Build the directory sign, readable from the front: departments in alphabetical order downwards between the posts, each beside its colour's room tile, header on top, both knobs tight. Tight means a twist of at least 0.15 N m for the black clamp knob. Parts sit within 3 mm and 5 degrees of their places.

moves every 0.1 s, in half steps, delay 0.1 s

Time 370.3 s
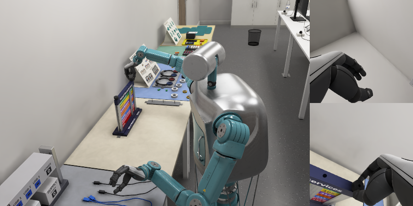C528 R452682692500600500417500556010t510528623i515563624m507543566e540650659 L454694450441517421511598513032t514477625i521430625m504430625e537713439

R503500503500540500500t511532487m500501498
R503500503500534500500
R502500501501524498500t514532487m500501499
R504500501501518498500
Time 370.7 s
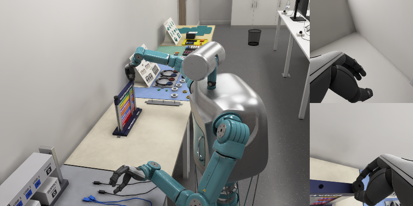C528 R452682692499600500434500575009t506529623i519562624m507544563e539649658 L454694450441517421511598513032t514477625i521430625m504430625e537713439

R504500501500516500500t517532487
R504500501498514499500
R500500500500498500500t519532487
hold
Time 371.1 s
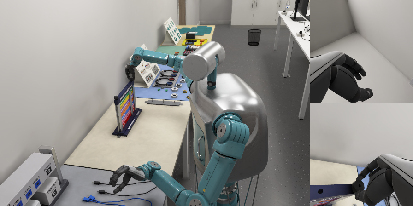C528 R452682692499600500440500580008t506530623i519562624m507545563e537648658 L454694450441517421511598513032t514477625i521430625m504430625e537713439

Rt521532487
R502500501
Rt521532486
Rt518528489i501475489
Rt509512498i500490497
Rt500499500i501500500
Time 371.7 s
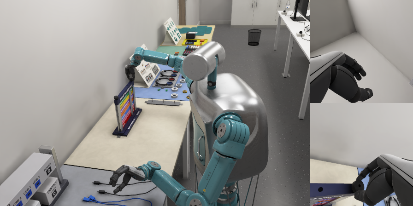C528 R452682692499600500437499578009t507529623i519562624m507545563e538649658 L454694450441517421511598513032t514477625i521430625m504430625e537713439

Ri501501500
Rt501499500i500502500
Rt502498500i500502500
Rt502495500i500504500m500500501
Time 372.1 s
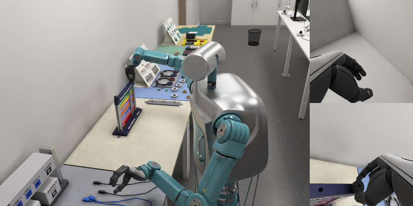C528 R452682692499600500438499578012t505527623i519565625m507545563e538649658 L454694450441517421511598513032t514477625i521430625m504430625e537713439

Rt506491501i499509501m500499505
Rt506494501i496510500m500500506
Rt506497501i497505500m500500506
Ri498500500m500500506
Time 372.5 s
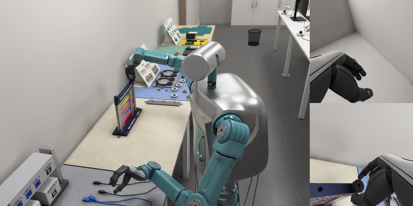C528 R452682693499600500438499579024t512520624i517574625m507544568e538649658 L454694450441517421511598513032t514477625i521430625m504430625e537713439

R500490500i499498500m500499505
R500480500t502501500i499499500
R498470499
R498462499
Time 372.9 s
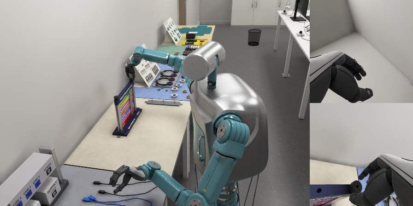C528 R452680693499600500438499579023t515520624i516573625m506543574e538648658 L454694450441517421511598513032t514477625i521430625m504430625e537713439

R500462500
R502470501
R500484500
R500494500
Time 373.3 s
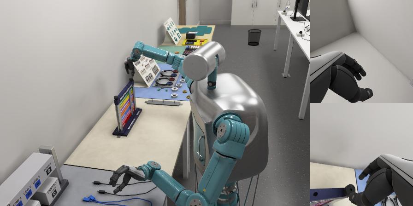C528 R452673693499600500438499579023t515520624i515573625m506543574e536646658 L454694450441517421511598513032t514477625i521430625m504430625e537713439

hold
hold
R520492493t500497500i500502500
R544484487t500492500i500508500
R567474483t500489500i500511500
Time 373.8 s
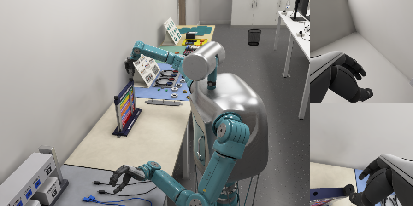C528 R453672692499600500438499579023t515520624i515574625m506543574e537647658 L454694450441517421511598513032t514477625i521430625m504430625e537713439

R578470481i500508500
R583468479
R583468479e539534500
R572474481e529532498
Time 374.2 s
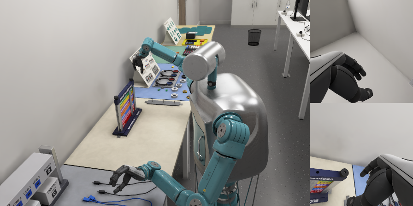C528 R469666688498600501438498579039t515510624i515584625m506543574e547654659 L454694450441517421511598513032t514477625i521430625m504430625e537713439

R555480485
R532488491
hold
hold
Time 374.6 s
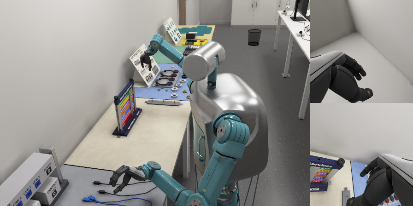C528 R481661685499600501438499579039t515509624i515584625m506543574e553659659 L454694450441517421511598513032t514477625i521430625m504430625e537713439

hold
hold
hold
hold
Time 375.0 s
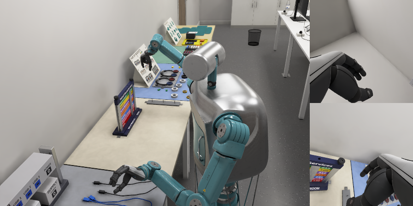C528 R481661685499600500438499579039t515509624i515584625m506543574e552659659 L454694450441517421511598513032t514477625i521430625m504430625e537713439

hold
hold
hold
hold
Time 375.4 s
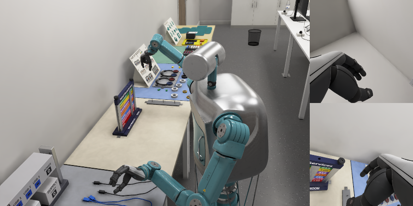C528 R481661685499600500438499579039t515509624i515584625m506543574e552659659 L454694450441517421511598513032t514477625i521430625m504430625e537713439

hold
hold
hold
hold
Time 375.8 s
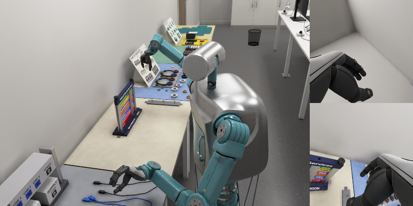C528 R481661685499600500438499579039t515509624i515584625m506543574e552659659 L454694450441517421511598513032t514477625i521430625m504430625e537713439

done
